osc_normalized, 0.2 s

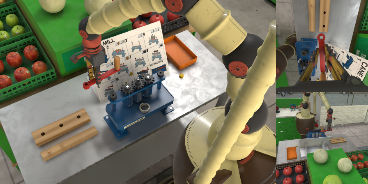R 574 254 261, 0 1 -100, 100 6 0, 21. Base. Camera -172 575 1233, 48 -36 -80, -56 -83 3

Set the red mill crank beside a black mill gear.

[-0.108, -0.244, 0.108, 0.003, -0.001, -0.020, 0.99, 0.000, 0.000, 0.000]
